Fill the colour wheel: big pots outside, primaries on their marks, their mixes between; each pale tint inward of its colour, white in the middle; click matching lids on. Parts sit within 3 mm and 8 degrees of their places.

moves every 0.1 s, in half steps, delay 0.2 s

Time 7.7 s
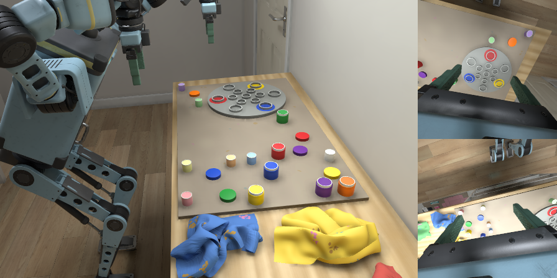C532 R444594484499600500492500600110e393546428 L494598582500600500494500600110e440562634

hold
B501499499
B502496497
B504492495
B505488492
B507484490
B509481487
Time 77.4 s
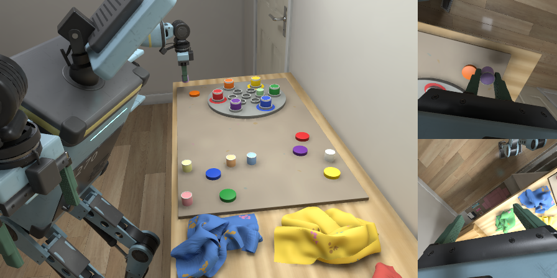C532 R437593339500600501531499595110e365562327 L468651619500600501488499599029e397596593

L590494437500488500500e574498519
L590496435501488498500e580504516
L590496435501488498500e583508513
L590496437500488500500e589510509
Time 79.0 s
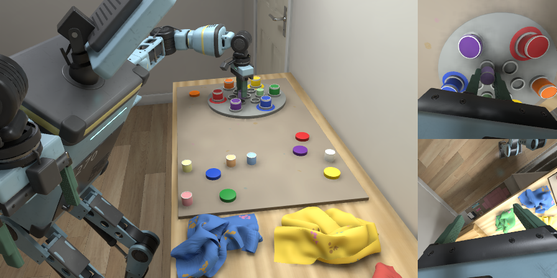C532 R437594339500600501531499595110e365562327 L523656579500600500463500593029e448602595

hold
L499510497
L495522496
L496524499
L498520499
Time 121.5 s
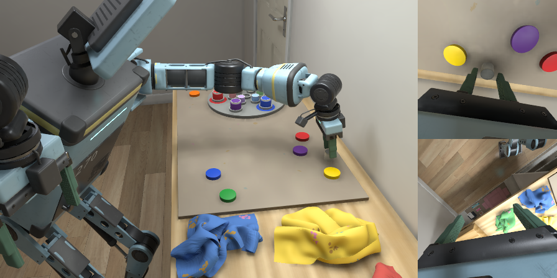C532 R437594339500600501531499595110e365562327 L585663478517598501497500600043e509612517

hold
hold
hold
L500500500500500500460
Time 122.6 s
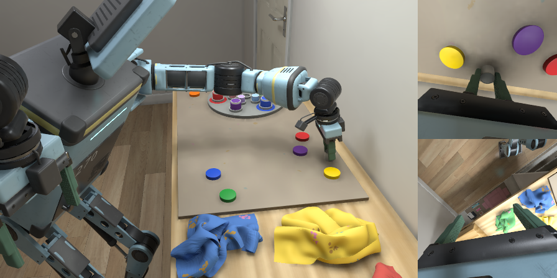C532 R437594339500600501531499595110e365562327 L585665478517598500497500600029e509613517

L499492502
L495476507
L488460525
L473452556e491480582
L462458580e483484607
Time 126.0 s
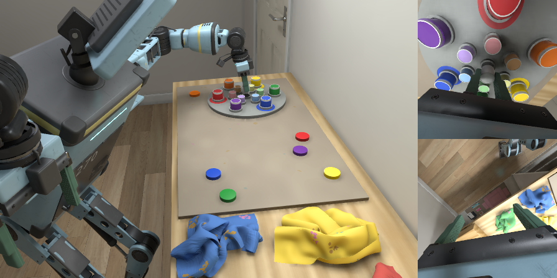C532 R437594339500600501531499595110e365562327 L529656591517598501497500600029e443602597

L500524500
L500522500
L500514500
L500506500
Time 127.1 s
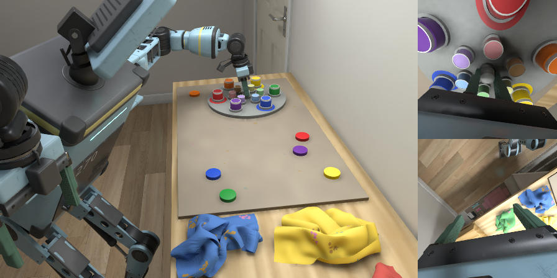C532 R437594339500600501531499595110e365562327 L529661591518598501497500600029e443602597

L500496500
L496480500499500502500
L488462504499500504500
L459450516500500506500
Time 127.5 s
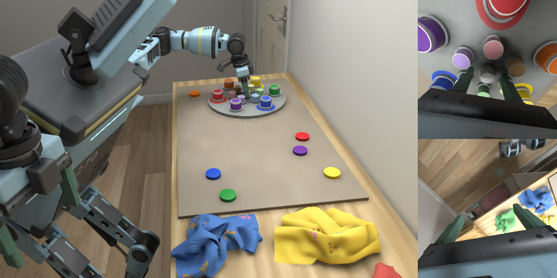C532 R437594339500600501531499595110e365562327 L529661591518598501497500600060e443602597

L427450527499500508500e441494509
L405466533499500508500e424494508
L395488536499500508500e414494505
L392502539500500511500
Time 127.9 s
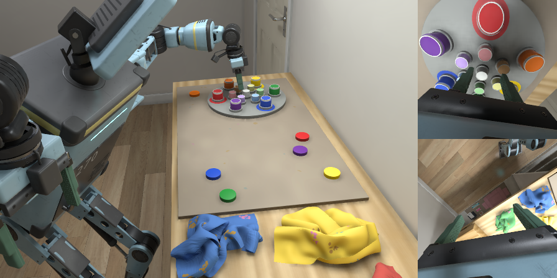C532 R437594339500600501531499595110e365562327 L518650595513599500497500600060e432601598

L392504539498500510500
L390506538498500510500e412490489
L393512537499500508500e418494485
L405530533499500508500e425502483
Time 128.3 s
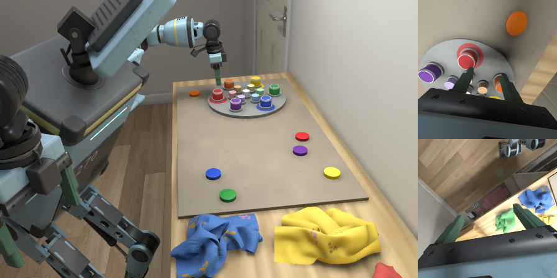C532 R437594339500600501531499595110e365562327 L497650603507600500497500600060e417599598

L417548530502500507500
L448554518500500504500
L476546508500500504500
L494530504
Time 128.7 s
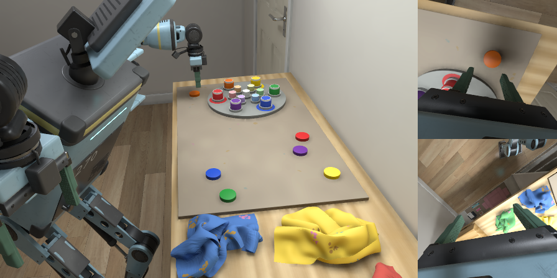C532 R437594339500600501531499595110e365562327 L476656610501600500497500600060e400599594

L499514502
L500504500
hold
hold
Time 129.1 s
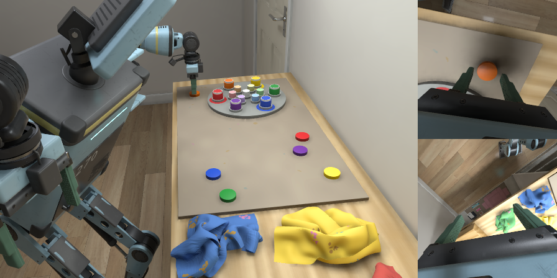C532 R437594339500600501531499595110e365562327 L473663611499600500497500600060e399599594

L500508500
L500518500501500498500
L500520500
L498516499
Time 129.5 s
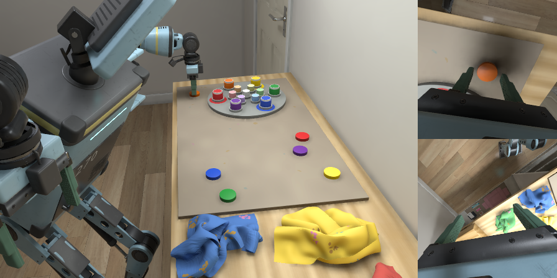C532 R437594339500600501531499595110e365562327 L473665611500600500497500600060e399599594

L501510498
hold
L500502500
hold
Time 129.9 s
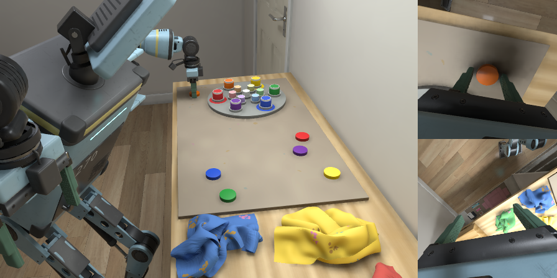C532 R437594339500600501531499595110e365562327 L473668611500600500497500600060e399600594

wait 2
L500500500500500500460
L500500500500500500460
L500500500500500500460
L500500500500500500490
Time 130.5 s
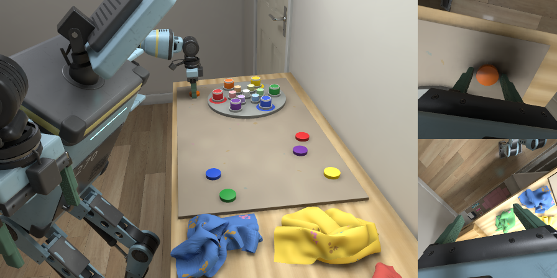C532 R437594339500600501531499595110e365562327 L473668611500600500497500600054e399600594

L502492501500500500490
L504476500500500500490e502502501
L521460502e511502504
L545446507
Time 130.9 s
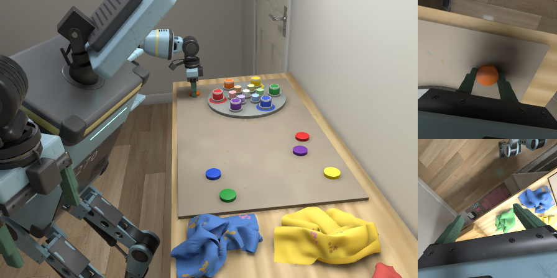C532 R437594339500600501531499595110e365562327 L473667611500600500497500600046e399600594

L565444509
L581452508
L591460510
L594466513500502500500
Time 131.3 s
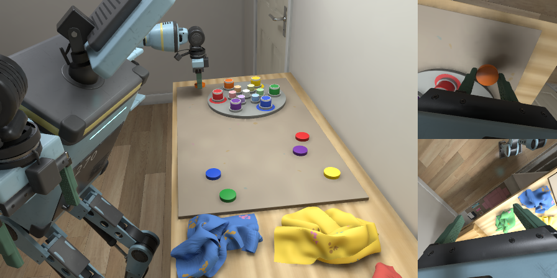C532 R437594339500600501531499595110e365562327 L484655612500600500497500600046e411598597

L590474512e595508505
L584484510502500501500e586516500
L568498508
L543512506
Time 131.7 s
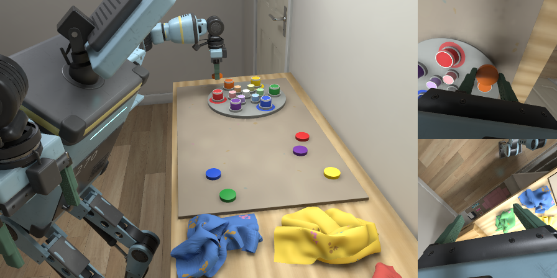C532 R437594339500600501531499595110e365562327 L501649615500600499498501600046e427599598

L518518503
L506512500
hold
hold
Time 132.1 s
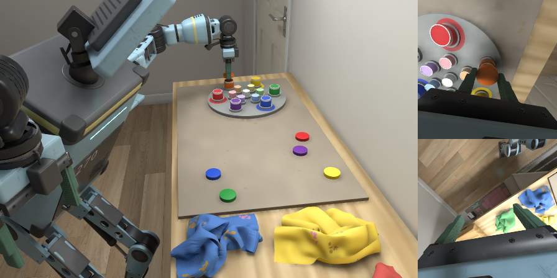C532 R437594339500600501531499595110e365562327 L512651616500600500498500600046e437601597

hold
L497510501
L497520501
L500524500
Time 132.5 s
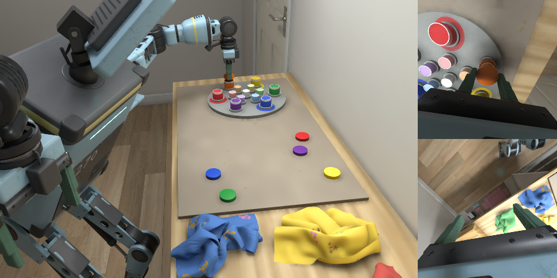C532 R437594339500600501531499595110e365562327 L512652616500600500498500600046e437601597

L502522501
L500520500
L500520500
L500528500
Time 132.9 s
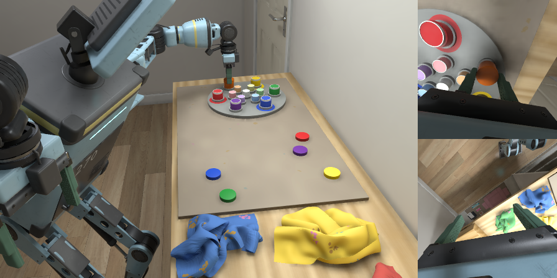C532 R437594339500600501531499595110e365562327 L512656616500600500498500600046e437601598

L500534500
L499534502
L499524502
L499510502
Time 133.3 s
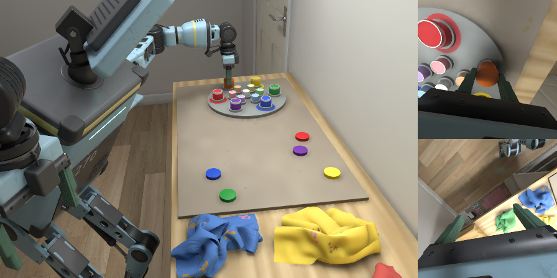C532 R437594339500600501531499595110e365562327 L512658616501600500498500600047e437601598

L499502502
L500500500
hold
L500500500
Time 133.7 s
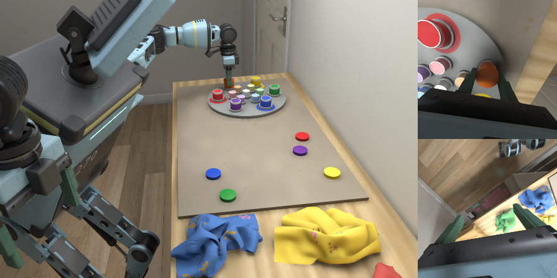C532 R437594339500600501531499595110e365562327 L512658616500600500498500600046e437601597

hold
L500498500500500500514
hold
L500496500
hold
L500496500
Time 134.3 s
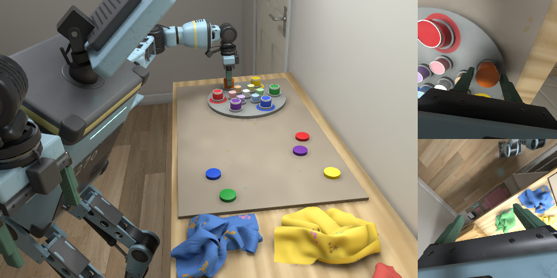C532 R437594339500600501531499595110e365562327 L512658616500600500498500600060e437601598

L503480497
L506462490
L521452463
L537454433
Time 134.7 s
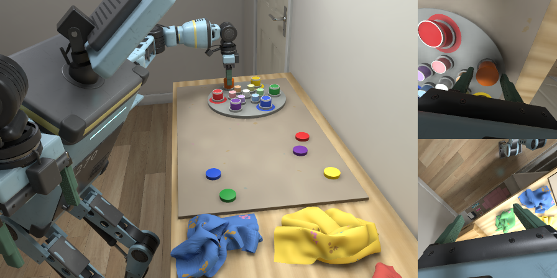C532 R437594339500600501531499595110e365562327 L512656616500600500498500600060e437600597

L549472414
L553492405
L553504403
L553508403
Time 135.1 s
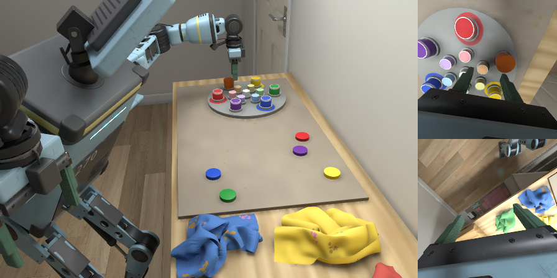C532 R437594339500600501531499595110e365562327 L521647600500600500498500600060e446601596

L556508402
L556508402
L553508403
L553508403
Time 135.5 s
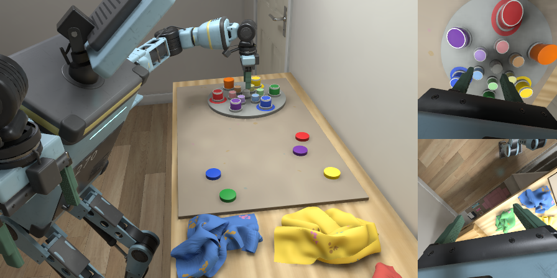C532 R437594339500600501531499595110e365562327 L531648582500600500498500600060e455603593

L553508403
L553508403
L553508403e569506450
L553508403
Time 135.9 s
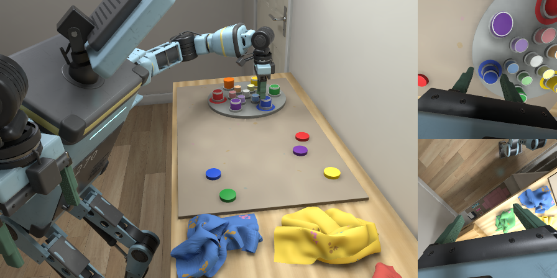C532 R437594339500600501531499595110e365561327 L543650560500600500498500600060e471607585

L555504404
L554506401
L553508403
L553512405
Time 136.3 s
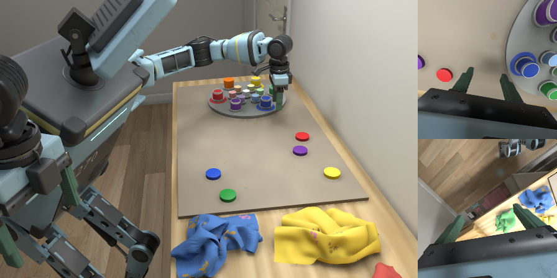C532 R437594339500600501531499595110e365562328 L554651539500600500498500600060e486609573

L551524410
L545536419501500498500
L530542445
L515540474
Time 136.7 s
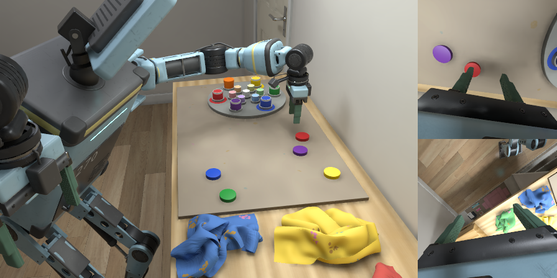C532 R437594339500600501531499595110e365562328 L567656516499600500498500600060e501612551

L505528493
L501516498
hold
hold
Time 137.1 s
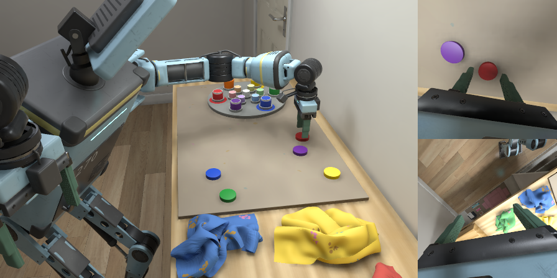C532 R437594339500600501531499595110e365562328 L570663511500600500498500600060e503614547

hold
hold
L503510503
L503518503
L503522503
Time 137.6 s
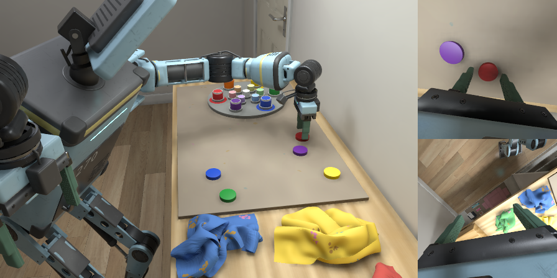C532 R437594339500600501531499595110e365562328 L570663511500600500498500600060e503614547

L501518503
L500512500500502500500
L500506500
hold
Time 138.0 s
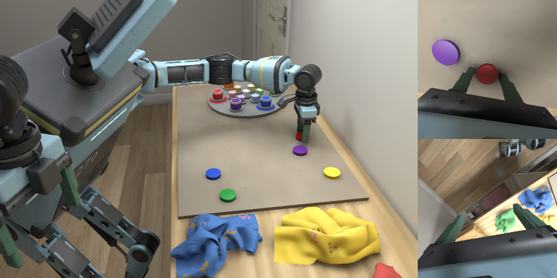C532 R437594339500600501531499595110e365562328 L571668511500600500498500600060e502616547

hold
hold
L500500500500500500460
L500500500500500500460
L500500500500500500460
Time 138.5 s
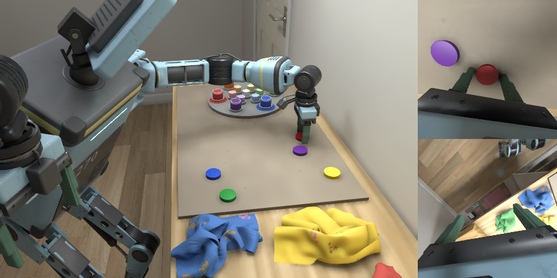C532 R437594339500600501531499595110e365562328 L571668511500600500498500600059e502616547

L500500500500500500490
L500490500500500500490
L497472501500500500490e501484503
L489450513e495472519
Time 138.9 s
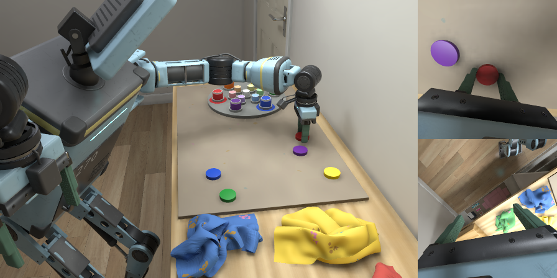C532 R437594339500600501531499595110e365562328 L571668511500600500498500600046e502616547

L471434529
L452438550
L437456566
L431476576499498502500
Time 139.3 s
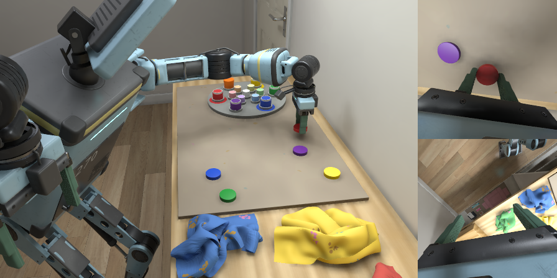C532 R437594339500600501531499595110e365562327 L566657516501600500499500600046e499611556

L428488579
L425496580
L425496580
L425496580
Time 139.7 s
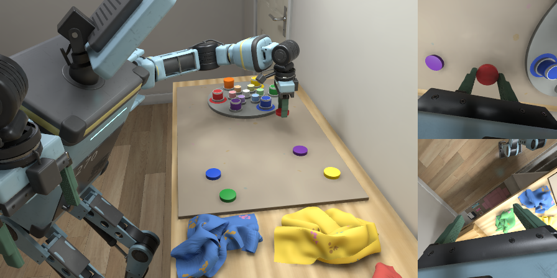C532 R437594339500600501531499595110e365562327 L553652530501600500498500600046e489610570

L425494580
L426496578
L426494578
L425494580
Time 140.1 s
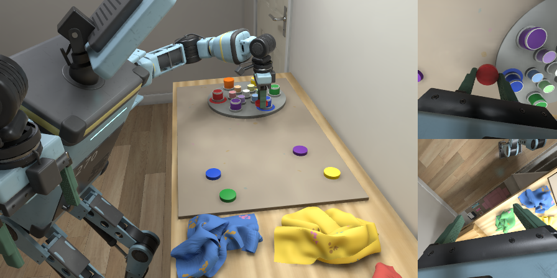C532 R437594339500600501531499595110e365562327 L535650549501600500498500600046e466606588

L425494580e404478537
L426494578e405480527
L428494579e406484521
L429498577e406484514
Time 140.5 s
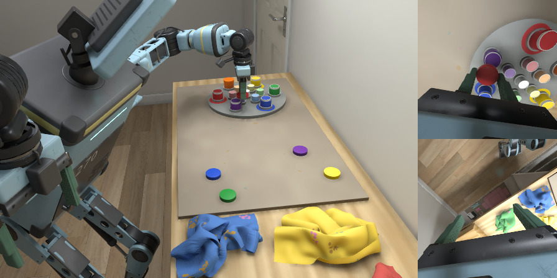C532 R437594339500600501531499595110e365562327 L519649567501600500498500600046e445601596

L429500575e415486507
L440504564e426488503
L458510546e451492500
L477514525e472498500
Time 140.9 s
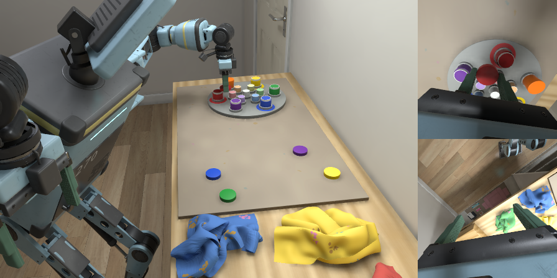C532 R437594339500600501531499595110e365562327 L503649583500600500498500600046e426598598

L491512512
hold
hold
L500500500
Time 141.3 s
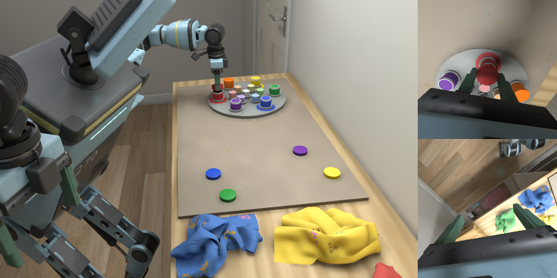C532 R437594339500600501531499595110e365562327 L499651588500600500498500600046e423598598

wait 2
L499510502
L499518502
L501520503
L499520502
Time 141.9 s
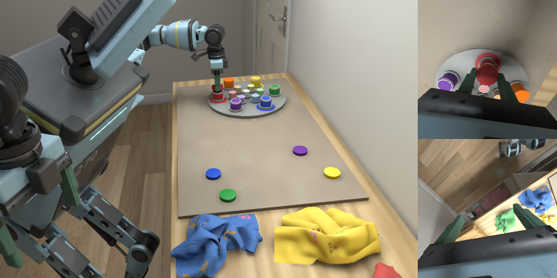C532 R437594339500600501531499595110e365562327 L499653588500600500498500600046e423598598

L500518500
L500516500
L500518500
L500524500
